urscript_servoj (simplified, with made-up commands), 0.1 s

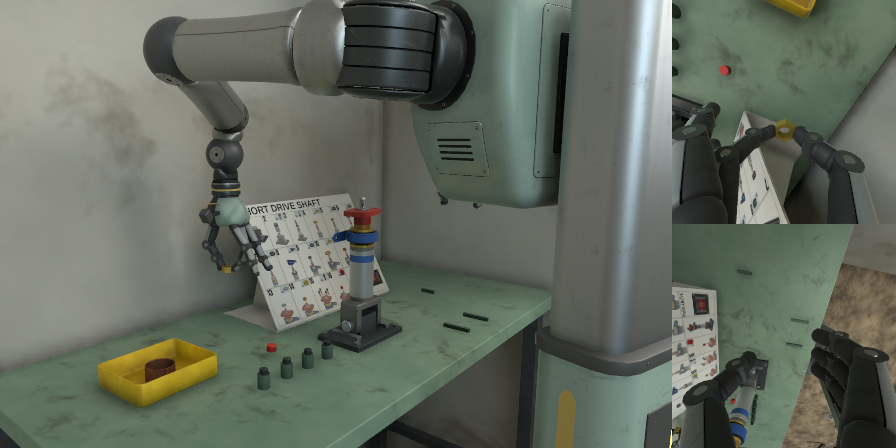R joints 133 53 -133 120 -72 17 -61, 457 -308 279, 0 0 -100, -85 -53 0, 63, tips 0 -41 144, 23 40 146, 0 40 146, -23 39 147. L joints 97 29 -114 77 -71 11 -6, 615 223 156, 0 0 -100, 81 58 0, 16, tips 0 19 144, 23 -78 145, 0 -15 146, -23 -84 143. Torso joints 749. Base. Camera -437 635 423, 83 -54 -16, -55 -84 0
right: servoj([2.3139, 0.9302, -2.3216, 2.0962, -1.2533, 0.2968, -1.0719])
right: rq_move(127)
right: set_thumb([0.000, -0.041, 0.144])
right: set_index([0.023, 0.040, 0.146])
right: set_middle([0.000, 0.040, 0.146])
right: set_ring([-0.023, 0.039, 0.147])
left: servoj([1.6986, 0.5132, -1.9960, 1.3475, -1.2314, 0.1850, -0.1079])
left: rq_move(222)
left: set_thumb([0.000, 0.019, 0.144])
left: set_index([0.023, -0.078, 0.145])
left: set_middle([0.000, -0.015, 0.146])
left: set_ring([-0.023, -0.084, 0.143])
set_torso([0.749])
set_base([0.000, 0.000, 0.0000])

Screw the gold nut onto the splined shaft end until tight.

right: servoj([2.3118, 0.9304, -2.3224, 2.0968, -1.2513, 0.2935, -1.0713])
right: rq_move(126)
right: set_thumb([0.000, -0.042, 0.145])
right: set_ring([-0.023, 0.040, 0.147])
left: servoj([1.7941, 0.5012, -1.9997, 1.4743, -1.2705, 0.2262, 0.0224])
left: rq_move(252)
left: set_thumb([0.000, 0.005, 0.139])
left: set_middle([0.000, 0.005, 0.136])
left: set_ring([-0.023, -0.089, 0.140])
set_torso([0.751])
set_base([0.000, 0.000, -0.0002])
